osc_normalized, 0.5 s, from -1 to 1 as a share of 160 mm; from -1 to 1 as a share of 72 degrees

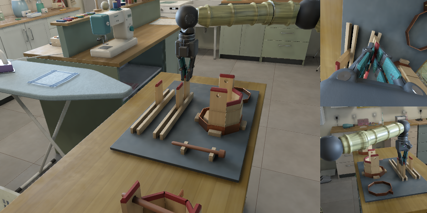R 849 -448 133, 0 1 -100, -99 14 0, 9. Camera 670 530 532, 26 -84 -48, -96 -27 -5

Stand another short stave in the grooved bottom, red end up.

[-0.247, 0.212, 0.308, -0.003, 0.001, -0.263, 1.00]
